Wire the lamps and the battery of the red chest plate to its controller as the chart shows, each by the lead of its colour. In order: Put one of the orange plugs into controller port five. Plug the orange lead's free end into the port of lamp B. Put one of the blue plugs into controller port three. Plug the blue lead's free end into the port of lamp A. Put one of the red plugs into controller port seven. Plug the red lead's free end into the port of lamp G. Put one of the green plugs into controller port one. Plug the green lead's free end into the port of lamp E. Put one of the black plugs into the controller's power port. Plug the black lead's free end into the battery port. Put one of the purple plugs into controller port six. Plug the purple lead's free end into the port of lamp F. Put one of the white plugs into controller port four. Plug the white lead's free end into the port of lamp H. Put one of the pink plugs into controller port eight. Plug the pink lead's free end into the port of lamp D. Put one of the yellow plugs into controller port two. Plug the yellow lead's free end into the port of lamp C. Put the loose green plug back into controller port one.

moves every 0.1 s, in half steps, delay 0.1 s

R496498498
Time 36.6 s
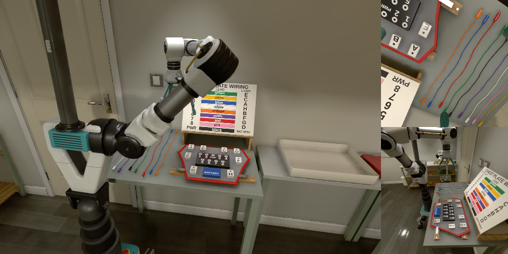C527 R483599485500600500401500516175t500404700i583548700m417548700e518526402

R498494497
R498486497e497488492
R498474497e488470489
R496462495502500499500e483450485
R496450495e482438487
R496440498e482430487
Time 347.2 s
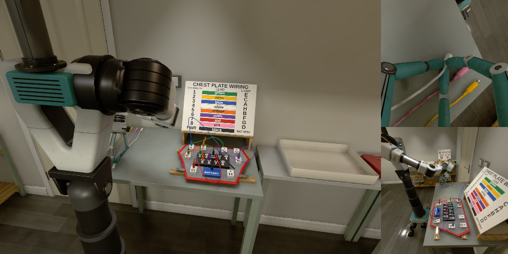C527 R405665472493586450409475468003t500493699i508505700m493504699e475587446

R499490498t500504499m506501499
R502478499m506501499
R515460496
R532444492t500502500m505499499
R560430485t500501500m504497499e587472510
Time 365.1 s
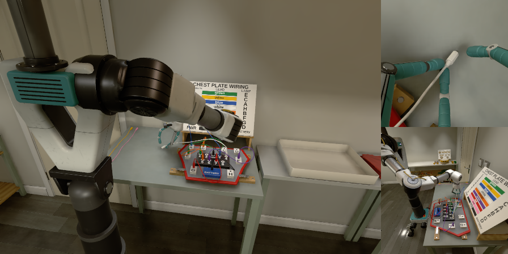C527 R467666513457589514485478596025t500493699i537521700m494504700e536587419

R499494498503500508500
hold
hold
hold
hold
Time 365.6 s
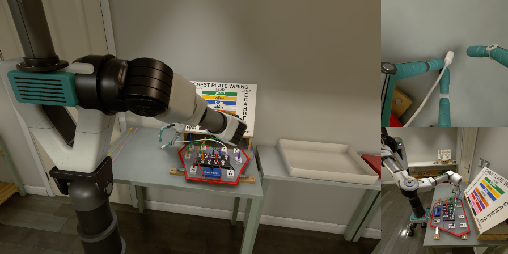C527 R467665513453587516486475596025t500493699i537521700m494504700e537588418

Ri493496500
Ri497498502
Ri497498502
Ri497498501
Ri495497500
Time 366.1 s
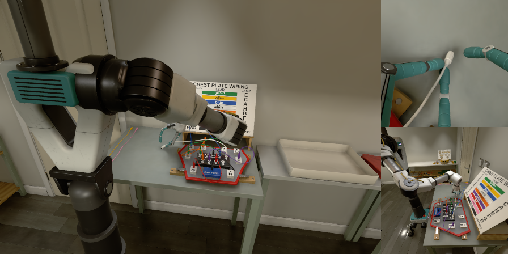C527 R467665513453587516486475596022t500493699i532518702m494504700e537588418

Ri494497500
Ri495497500
Ri495497500
Ri495497500
Ri495497500
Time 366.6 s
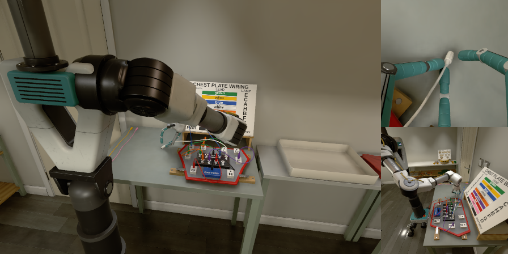C527 R467665513453587516486475596015t500493699i524514701m494504700e537588418

Ri495497500
Ri495497500
Ri494497500
Ri494497499
Ri494497499
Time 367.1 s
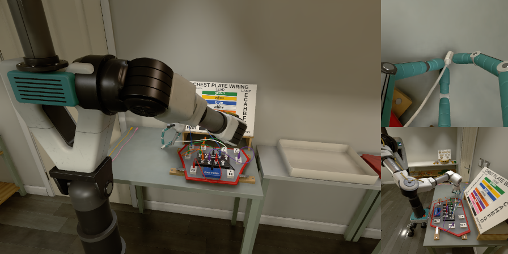C527 R467665513453587516486475596009t500493699i516509701m494504700e537588418

Ri494497499
Ri495497499
Ri495497499
Ri495497499
Ri495497499
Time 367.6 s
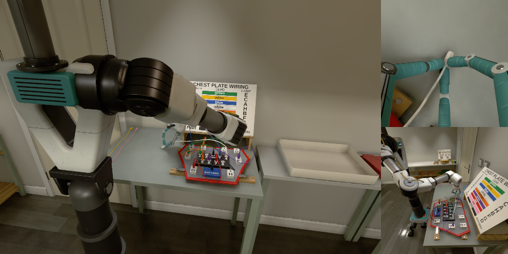C527 R467665513453587516486475596003t500493700i509505700m493503700e537588418

Ri495497499m501500500
R496496498m503500500
R498486497i495497499m504500500
R499474496i495496498m505500499
R507448492499502498500i494496498m506500499
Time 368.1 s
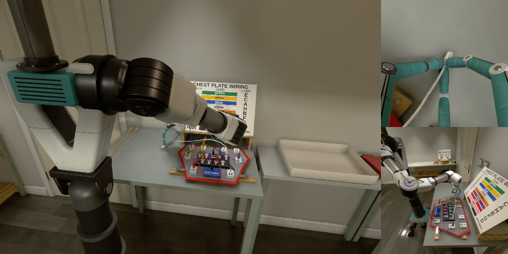C527 R467664513453587516486475596002t500493700i507504700m494503700e537587418

R516422485496502495500m506501498e535462495
R530390474495504491500t500502500
R545370464493504488500t500503499m505502498
R555358454492506486500i494498498
R563358447490508485500
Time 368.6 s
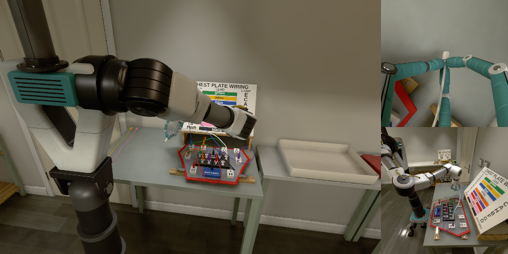C527 R474644508458590515488479597002t500494699i507504701m494505700e546578416

R577382439491510482500
R592410426489510480500
R609444416489512480500
R620468407490514477500
R625482400490516477500
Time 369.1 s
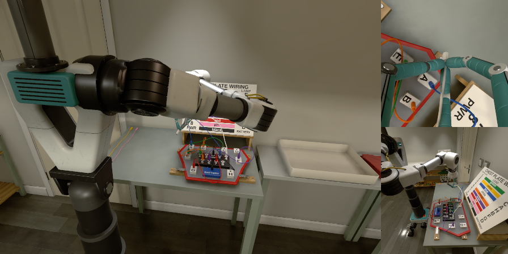C527 R494628494471595512493486599002t500494699i507504700m494505700e558566405

R628488398491518476500e560438399
R630490397491518476500
R631490398493518475500
R631492398493518475500
R630492399493518475500
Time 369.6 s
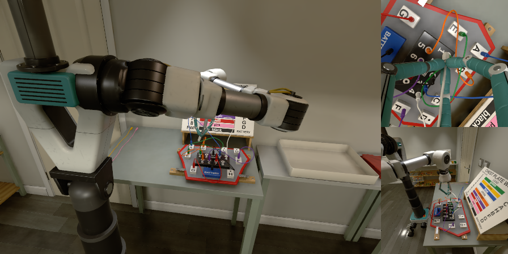C527 R521626474488599510504491599002t500494699i507504700m494505700e569554384

R628492398496516475500
R624496402496516475500
R610514410500514477500
R589534426503512478500
R560554447505508481500
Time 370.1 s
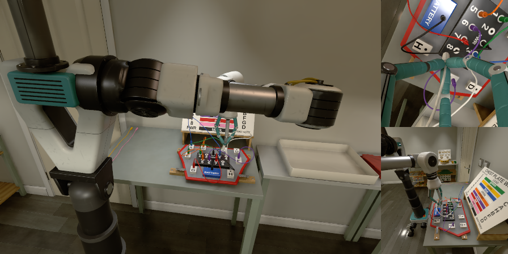C527 R546628456505599509513491599002t500494699i507504700m494505700e573541364

R533564468506504485500
R515560483505502491500
R504548492
R499530496503500498500
hold
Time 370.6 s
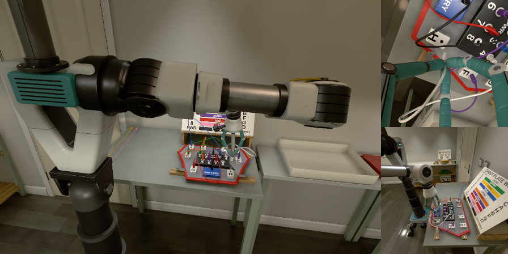C527 R552639452512599512514487598002t500494699i507504700m494505700e573541361

hold
hold
hold
R496508498
R496520498
R497532500
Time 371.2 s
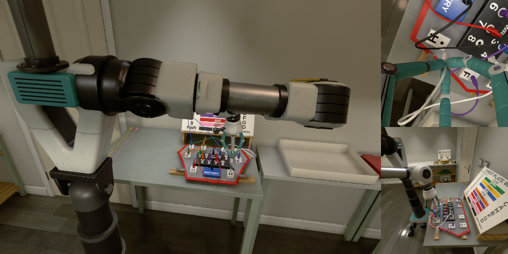C527 R551641452512599512514486598002t500494699i507504700m494505700e573541361

R497534500
R499526498
hold
hold
hold
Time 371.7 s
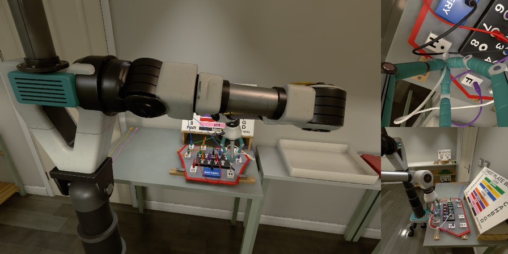C527 R552646452512599512514486598002t500494699i507504700m494505700e572543362

hold
R497508502490500497500
R495516504479502496500
R494516505478502495500
R495508504
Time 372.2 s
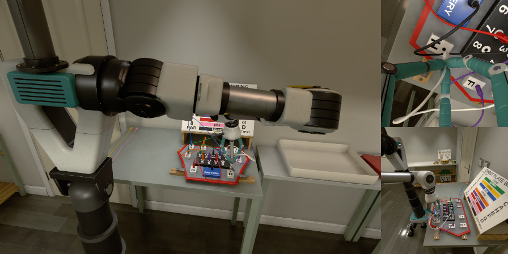C527 R551648452513599504514494599002t500494699i507504700m494505700e572548367

hold
hold
hold
hold
hold
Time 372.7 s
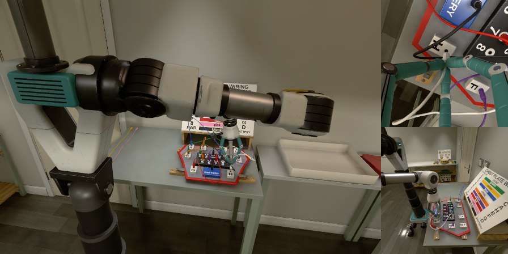C527 R551649452514599501515496599002t500494699i507504700m494505700e572550369

hold
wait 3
R495498497
R493498495500500497500
R493502495
R496506495
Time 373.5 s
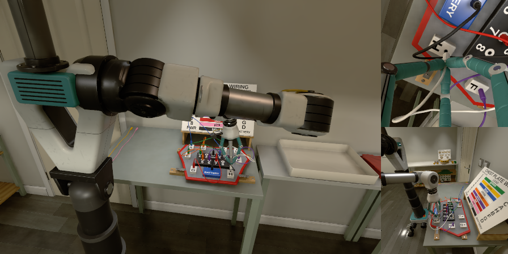C527 R551649452515599502515496599002t500494699i507504700m494505700e571550369

R500508497
R502510499
R503510500501500502500
R503510500501500507500
R504510499498500514500
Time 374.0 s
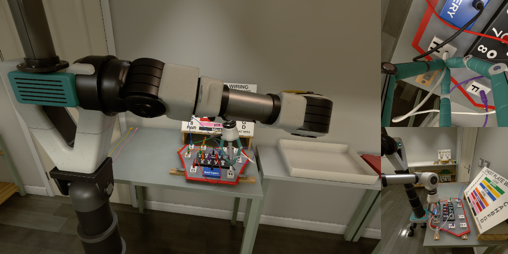C527 R551651452515599502515496599002t500494699i507504700m494505700e571551369

R506510498497500522500
R504510499496500524500
R502510499496500521500
R500508500498500514500t500499501m501496500
Rm501494500
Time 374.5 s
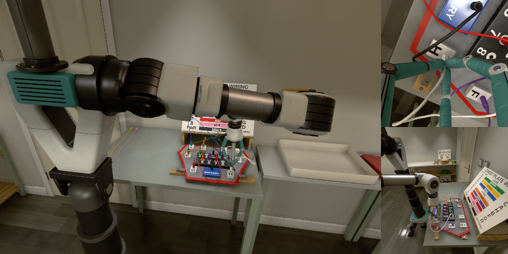C527 R552652452502600500515500599002t500494699i506504700m494506700e572549368

R498504497i496498499m501493500
hold
Rt500504498m506495497
Rt500505498m506497498
hold
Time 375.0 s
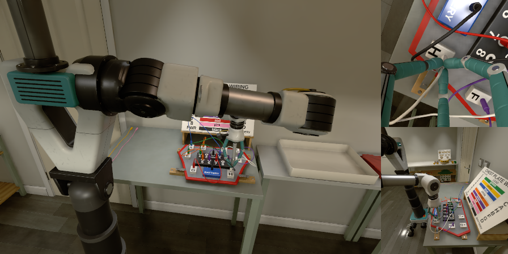C527 R552653452500600500515500599003t500491700i505502699m492503700e572549368

hold
hold
R496502498
R494504499
R494508499
R496510498
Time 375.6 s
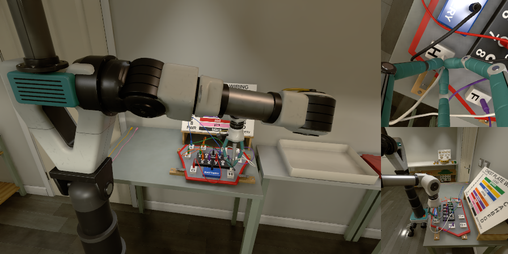C527 R551653452500600500515500599002t500492700i505502699m492504701e572549368

R498512497
R498514497
R496516495t500502499
R496518495t500503499
R498520494t500504499
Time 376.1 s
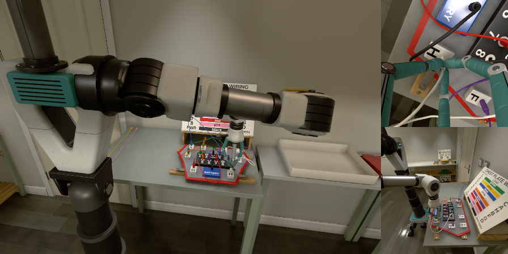C527 R551654452500600501515499599003t500492699i505502699m492504700e572550368

R497520492t500504500m503498499
Rt500503500
Rt500503500
R498510497
R498506497
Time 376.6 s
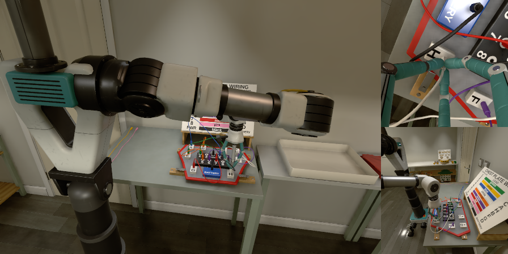C527 R551655452500600501515499599003t500493700i505503699m491505700e572550368

R499504498
R499502498
hold
R498502497
Rt500502499
R498502497
hold
Rt500503498
Rt500503499i498499500m503498500
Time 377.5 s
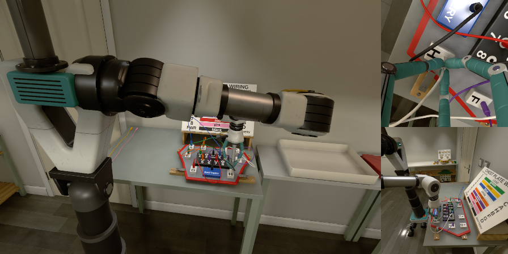C527 R551655452500600500515500599004t500492700i506503700m491505701e572550368

Rt500501500i499500500m501499500
R498500497t500499501i501500500m499500500
R498492497t500498500i501501500m499501500
R498478497t500498500i502501500m498501500
R497446500t500497500i502501500m497501500
R494412499t500495500i505503500m495502500
R484384500500498500500t500490500i509506500m492505500
R467374501500496500500t500487500i513508500m489507499
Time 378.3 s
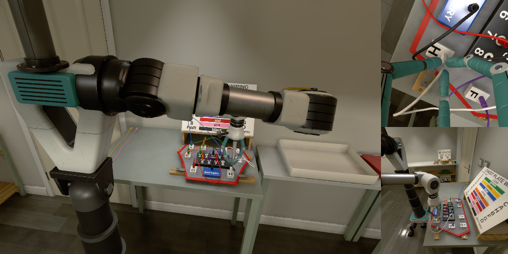C527 R551646452500600500515500599014t500487700i510506700m486507701e572546366

R434390504500484500500t500484500i515509500m487508499
R401416507498470501500m491505499
R368450511497450500500e496526549
R348474514497434500500
R336490516497422500500
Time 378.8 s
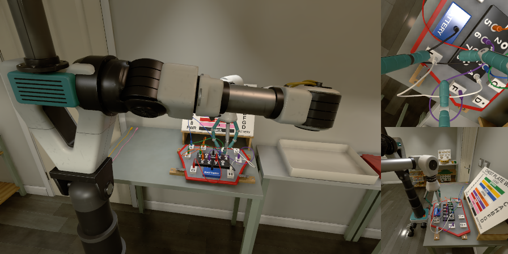C527 R535629454500600500497500600050t500469700i527516700m473515699e572547372

R332498514498418501500
R330500515498416501500
R329500513500416500500
R330500515500416500500
R330502515498418501500
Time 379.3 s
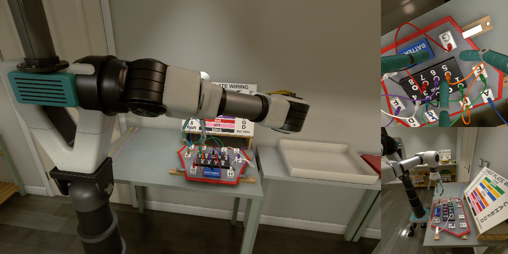C527 R503629457500600499444501583050t500469700i527516700m473515699e564562394

R332506514498420501500
R332514514500424503500e414554617
R335528511500432503500e408550609
R339542513501440502500
R341554512500446500500
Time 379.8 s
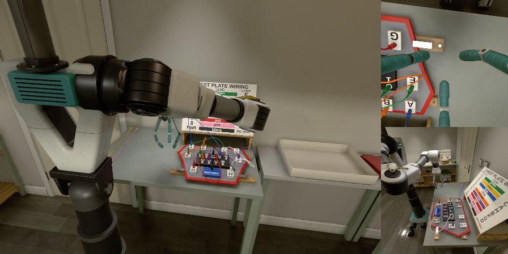C527 R470632460500600498410501544050t500469700i527516700m473515699e546574419

R343558512501450502500
R343560512500452503500
R343562512500454503500
R343562512500454503500
R343562512501452502500
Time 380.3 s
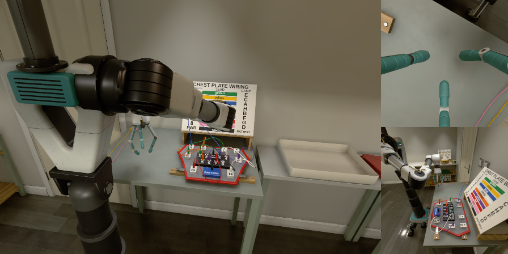C527 R440644463500600497401500511050t500469700i527516700m473515699e521583435

R343562512501452502500
R343562512501452502500
R345562511501454502500
R351560512501456504500
R372550510501462504500
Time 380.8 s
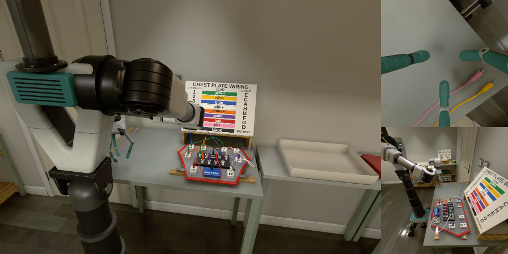C527 R409657466501600496402500479050t500469700i527516700m473515699e493587444

R399538509502470503500
R437522504501480502500
hold
R489504499501496502500
hold
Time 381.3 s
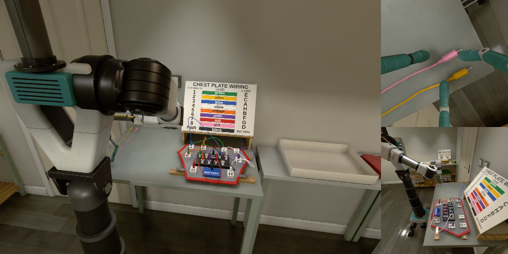C527 R393663468500600496407499463050t500469700i527516700m473515699e481588445

hold
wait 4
R499500498
hold
hold
Rt500501500i502501500m501500500
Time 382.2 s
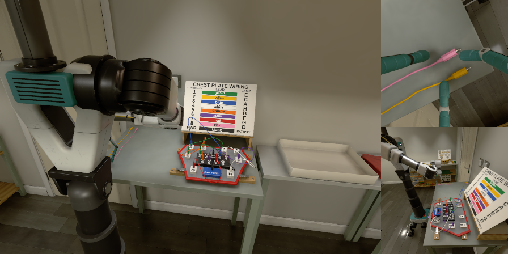C527 R393664468500600497407498463050t500469700i528516700m473516699e482588445

hold
Ri502501500
Ri502501500
Rt500501500i502501500
Ri502501500
Ri502501500
Rt500501500i502501500
Ri502501500
Ri502501500
Rt500501500i502501500
Ri502501500
Ri502501500
Ri502501500
R497500500t500503501i505503499m503498501
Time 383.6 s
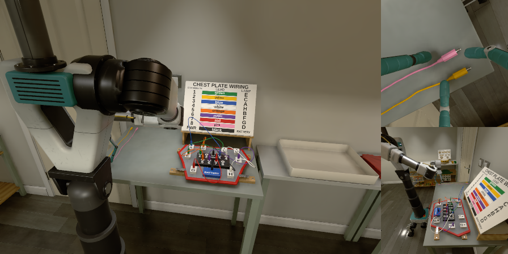C527 R393664468500600497407498463053t500472700i534520700m473515699e482588445

R498506504
R499514508t500503501i503502500m503498501
R500520510t500504500m503498501
R500524513t500505500m503498501
R500524513t500505500m504498501
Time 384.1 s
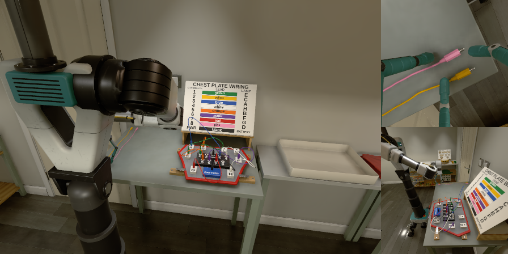C527 R394666469500600497407498463049t500478701i539523700m478513701e481589444

R500522510t500505500m505497500
R499520506t500505500m505497500
R500516503t500506499m506497499
R497512500t500506499m506497499
Rt500506499m506497499
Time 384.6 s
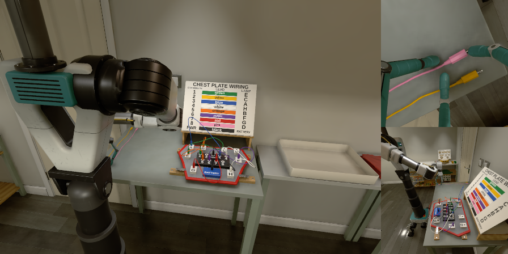C527 R394670471500600497407498463037t500487700i539523700m486508701e481590444

Rt500505500i500499500m505497500
Rt500505500i499499500m505497500
Ri499498500m505497499
R500500500i498498500
R500498503491500502500
